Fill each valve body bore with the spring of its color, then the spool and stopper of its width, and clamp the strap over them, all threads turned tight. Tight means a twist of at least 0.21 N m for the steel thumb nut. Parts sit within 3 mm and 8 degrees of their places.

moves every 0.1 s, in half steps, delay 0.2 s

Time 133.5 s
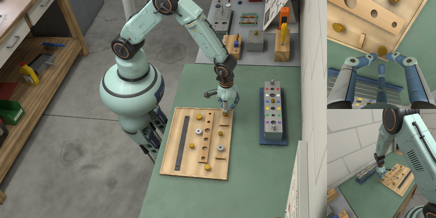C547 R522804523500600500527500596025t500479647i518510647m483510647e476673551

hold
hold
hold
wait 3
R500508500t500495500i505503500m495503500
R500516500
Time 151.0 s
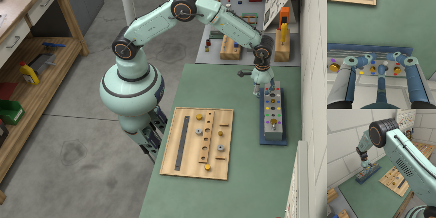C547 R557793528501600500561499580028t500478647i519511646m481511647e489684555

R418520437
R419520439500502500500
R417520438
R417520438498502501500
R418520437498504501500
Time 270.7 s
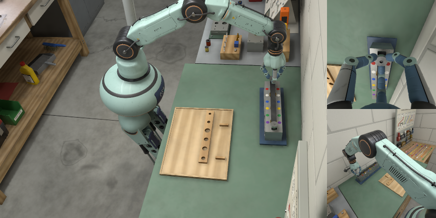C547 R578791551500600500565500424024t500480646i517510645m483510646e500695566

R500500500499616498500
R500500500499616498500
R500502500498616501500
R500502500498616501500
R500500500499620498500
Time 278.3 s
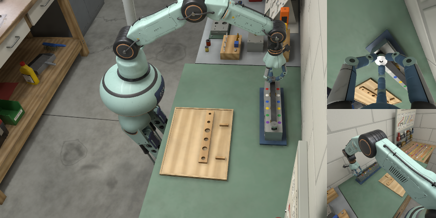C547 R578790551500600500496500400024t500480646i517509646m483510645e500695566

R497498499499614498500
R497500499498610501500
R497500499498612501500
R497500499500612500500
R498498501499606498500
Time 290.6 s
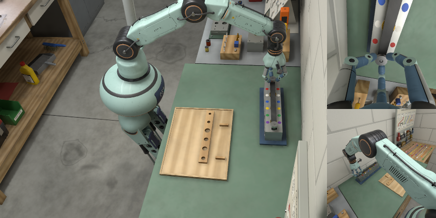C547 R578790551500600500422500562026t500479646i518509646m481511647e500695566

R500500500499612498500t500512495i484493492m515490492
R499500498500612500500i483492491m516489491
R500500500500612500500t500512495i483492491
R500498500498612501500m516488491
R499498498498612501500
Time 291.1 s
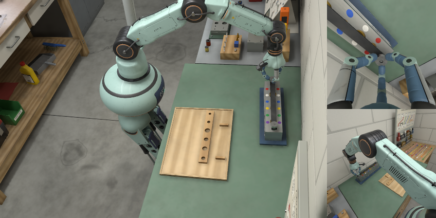C547 R578791551500600500514500599024t500481645i517509646m483511646e500695566

R501500497499614498500
R501500497499610498500
R499498498500612500500
R499500498500614500500
R499500498497614499500i482493490m515488491
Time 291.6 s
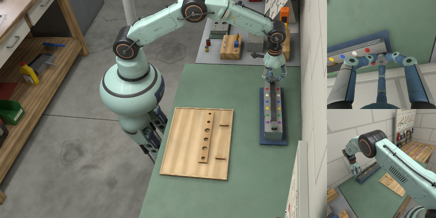C547 R578791551500600500592500538024t500480645i517509646m483511646e500695566

R499498498497614499500
R498500496500610500500
R498500496500612500500
R498500496500610500500
R498500496497614499500
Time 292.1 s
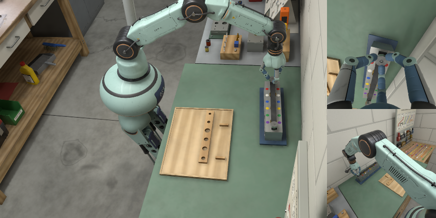C547 R578791551500600500579500438024t500480646i517509646m483510646e500695566

R498498496497614499500
R497498499499610498500
R497500499500612500500
R497500499500612500500
R497500499498610501500
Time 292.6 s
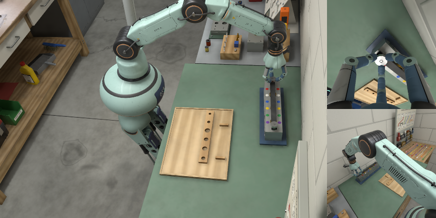C547 R579791551500600500486500401024t500480646i517509645m483510646e500695566

R497500499498612501500
R497500499497612499500t500512494i483494492
R497498499497612499500
R498500501500602500500
R500500500500564500500
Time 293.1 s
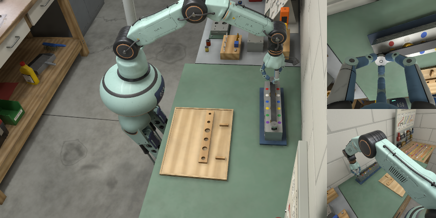C547 R578791551500600500407500463024t500480646i516509645m482510646e500695566

hold
R498498501500504500500
hold
Rt500508496i490496495m511493495
Rt500507497i491497496m509494496
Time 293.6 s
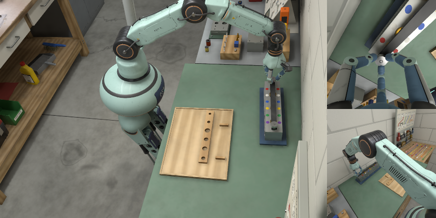C547 R578791551500600500400500502024t500480645i516510645m482510646e500695566

R500500500500498500500t500502499i497499499m503498499
R500500500500494500500t500499500i501501500m499500500
R500500500500482500500t500497500i502502500m498501500
R500500500500464500500i502501500m498501500
R500500500500430500500
R500500500500398500500i502501500
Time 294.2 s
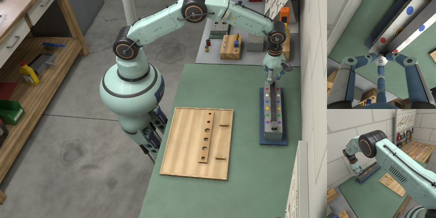C547 R578791551500600500400500492029t500477646i518511646m480510646e500695566

R500500500501384502500t500499500i503501500m499501500
R500500500501382502500t500498501m499502500
R500500500500382500500i502501501
R500500500502382499500i502501501m499501500
R500500500503382501500t500499500
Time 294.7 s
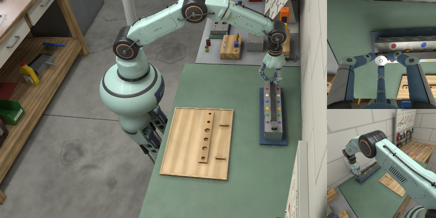C547 R578791551500600500451500413034t500475646i521512646m478512646e500695566

R500500500501382502500
R500500500501380502500
R500500500501384502500
R500500500502382499500
R500500500502382499500
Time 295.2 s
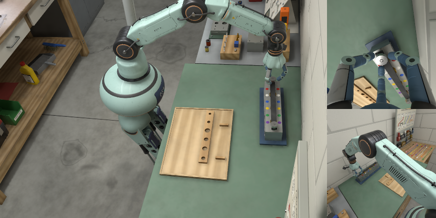C547 R578791551500600500556500417036t500474646i522513647m477513646e500696566

R500500500501380502500
R500500500501384502500
R500500500501382502500
R500500500500382500500
R500500500502382499500
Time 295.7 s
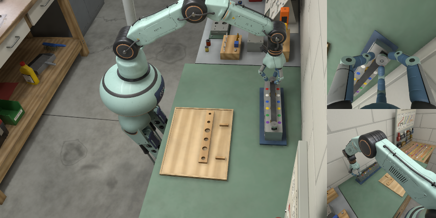C547 R578791551500600500599500513036t500474646i522513647m477513646e500695566

R500500500503380501500
R500500500501382502500
R500500500500384500500
R500500500500384500500
R500500500500382500500
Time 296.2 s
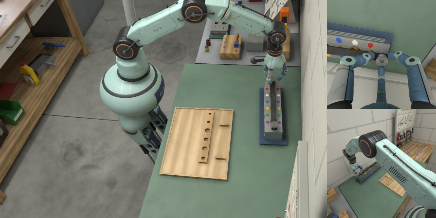C547 R578791551500600500532500595036t500474646i522513647m477513646e500695566

R500500500501382502500
R500500500501382502500
R500500500500382500500
R500500500502392499500
R500500500501432502500
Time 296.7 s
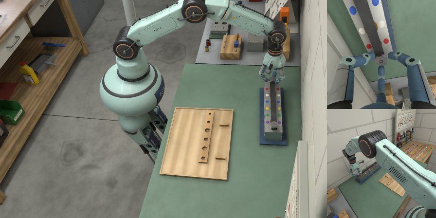C547 R578791551500600500429500571036t500474646i522513647m477513646e500695566

R500500500500474500500
R500500500
hold
Rt500504500i495497500m504498500
R500500500500502500500
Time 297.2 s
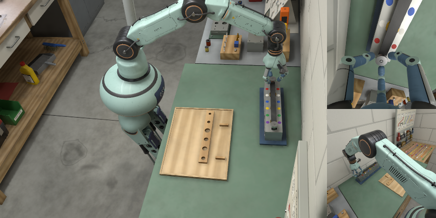C547 R578791551500600500407500536036t500474646i522513647m477513646e500695566

R500500500500504500500t500504500i495497500m504498500
R500500500500508500500t500504500i495497500m504498500
R500500500500520500500t500504500i495497500m500501500
R500500500500554500500t500504498i493496496m507496497
R500500500500590500500t500513494i482490489m518489490
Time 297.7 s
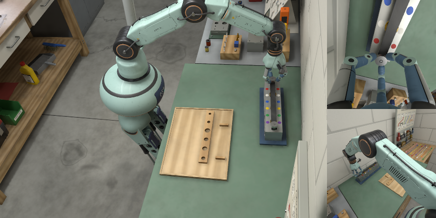C547 R578791551500600500409500541027t500478647i518510647m481511647e500695566

R500500500500608500500t500517491i477489485m523485486
R500500500498612501500t500518490i474488483m524484484
R500498500497612499500t500520489i472487481m526483482
R502498499499610498500t500522488i470485478m529481479
R502498499499610498500
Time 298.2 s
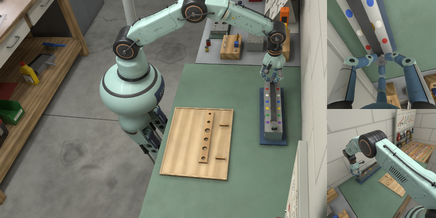C547 R578791551500600500473500596023t500481645i516508646m483511646e500695566

R502498499500610500500
R501498497500612500500i469486478
R501498497498612501500
R501498497497610499500
R501498497499610498500
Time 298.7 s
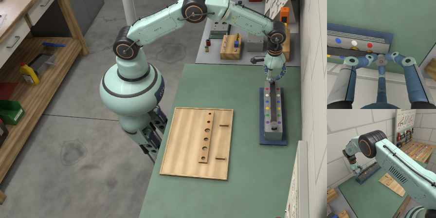C547 R578791551500600500569500572023t500481645i516508646m483511646e500696566

R500498496499612498500m527480480
R500498496498610501500
R498498496498612501500
R498498496499610498500
R498498496499594498500
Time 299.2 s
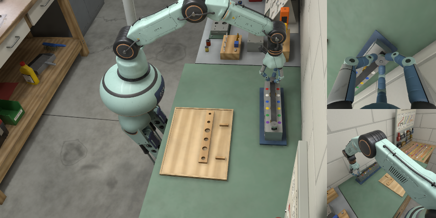C547 R578791551500600500598500479023t500481645i516508646m483511646e500696566

R498496496500574500500i468487478
R498498496500554500500
R496498497498542501500
R496496497498536501500
R496498497500534500500
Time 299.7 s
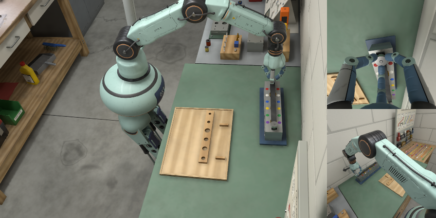C547 R579791551500600500559500419023t500481645i516509646m483510646e500695566

R496496497500534500500
R496496497500534500500
R496498497500534500500
R496496497500534500500
R496496497498534501500
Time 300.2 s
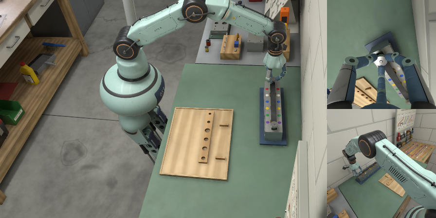C547 R579791551500600500530500405023t500481645i516509646m483510646e500695566

R496498497498534501500
R496496497500534500500
R496496497500534500500
R496498497500534500500
R497496499500534500500
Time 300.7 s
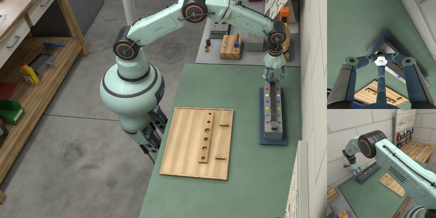C547 R579791551500600500498500400023t500481645i516509646m483510646e500695566

R497496499500534500500
R497498499500534500500
R496496500500536500500
R497496499500536500500
R497498499500534500500
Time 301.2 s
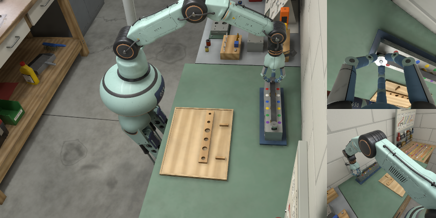C547 R579791551501600500467500406023t500481645i516508646m483510646e500695566

R497496499498534501500i468488478m527479479
R497496499499534503500
R497496499500534500500
R497496499500536500500
R497496499500534500500i467490478
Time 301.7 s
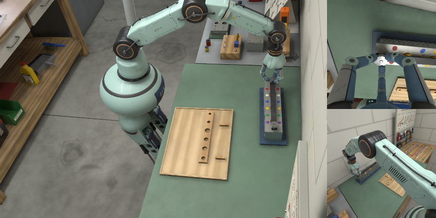C547 R579791551500600500439500421023t500481645i516508646m483511646e500695566

R497496499500526500500
R497496499500518500500m525477480
R497496499500514500500
R500500500500496500500
Ri465492478m524476480
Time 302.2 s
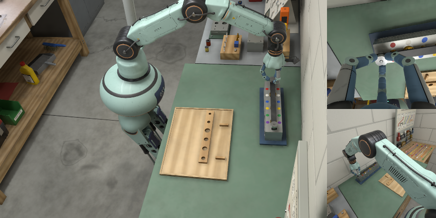C547 R578791551500600500422500438023t500481645i517507646m484512646e500695566

hold
R498498501500502500500
hold
Rt500515493i477491487m518486488
Rt500504499i494498498m504496498
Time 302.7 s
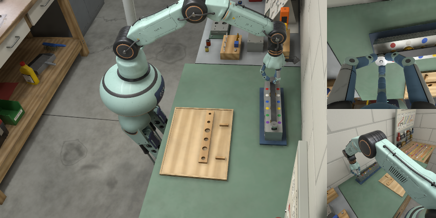C547 R579791551500600500424500435023t500481645i516508646m483511646e500695566

Rt500499500i501501500m499500500
Rt500497500i502503500m497501500
Rt500494500i506505500m494502500
Rt500482500i515511499m484508500
Rt500485500m486506500
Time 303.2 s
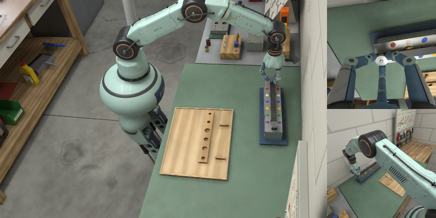C547 R578791551500600500424500435029t500477646i520509647m481513646e500695566

Rt500491500i508506500m491504500
hold
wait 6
R499498498
R497492499
R489488501500496500500
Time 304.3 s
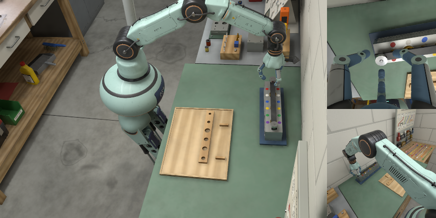C547 R578791551500600500424500436060t500462646i533519647m468519646e500695566

R484486504500492500500
R478480505500484500500
R473476505500476500500
R469472505500472500500
R466472505501470502500
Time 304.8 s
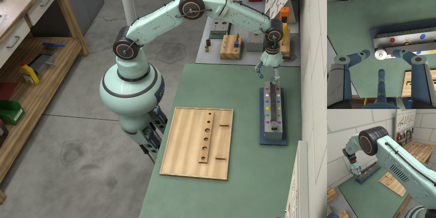C547 R574787552500600500430500429060t500462646i533519647m468519646e496688567

R464470506501468502500
R464470506501466502500
R464470506500464500500
R464472506500464500500
R465472507501464502500
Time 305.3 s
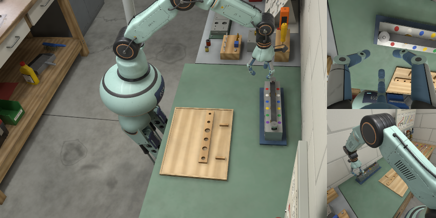C547 R565779554500600500454500411060t500462646i533519647m468519646e487677569

R469472505501464502500
R471474505501464502500
R473478505501464502500
R477482503500464500500
R483484502500466500500
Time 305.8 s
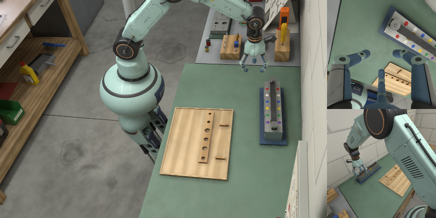C547 R556772555500600500487500401060t500462646i533519647m468519646e480670570

R486488503501470502500
R488490502501472502500
R492494502500474500500
R496496500500480500500
R498498501500490500500
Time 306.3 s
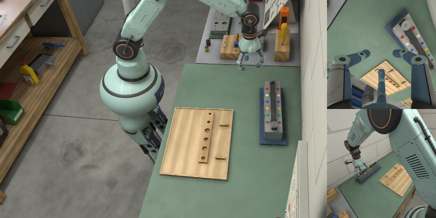C547 R552769556500600500517500401060t500462646i533519647m468519646e476666571

hold
hold
hold
hold
hold
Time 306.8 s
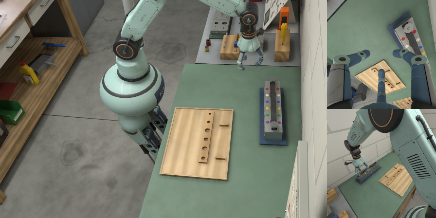C547 R551768556500600500523500403060t500462646i533519647m468519646e476666571

hold
hold
hold
hold
hold
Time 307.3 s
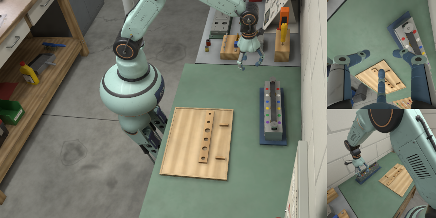C547 R551768556500600500523500403060t500462646i533519647m468519646e476666571

done
